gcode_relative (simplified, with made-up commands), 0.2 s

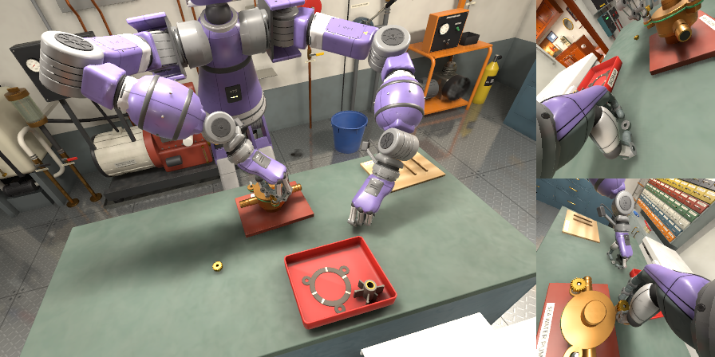R 463 6 114, 0 0 -100, 59 81 0, 19, tips 15 29 125, 24 62 126, 6 64 126, -10 40 66. L 538 221 -1, 0 0 -100, -49 87 0, 15, tips 17 -25 107, 17 -68 107, 7 -43 75, -10 -40 66. Base. Camera 952 -94 607, -74 14 -66, 28 95 -12

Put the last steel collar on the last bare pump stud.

T1 G91 G1 X0.0 Y0.0 Z0.0 A-0.2 B0.1 C-1.1 S3.5
T1 M100 (thumb) 0.8 8.5 -3.3
T1 M100 (index) -1.1 -3.4 -1.6
T1 M100 (middle) -0.5 -6.9 -2.6
T1 M100 (ring) 0.0 0.0 -2.1
T2 G91 G1 X0.1 Y-0.4 Z-2.3 A0.0 B0.0 C0.0 S15.9
